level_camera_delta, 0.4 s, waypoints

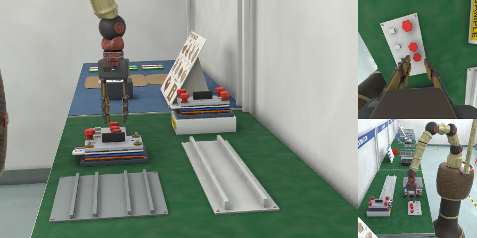R -208 403 1830, -1 100 -1, 100 1 -8, 41. Base. Camera 1277, -1 22 97, 100 2 0

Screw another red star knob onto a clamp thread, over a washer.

R501513502501478499500 B500500500
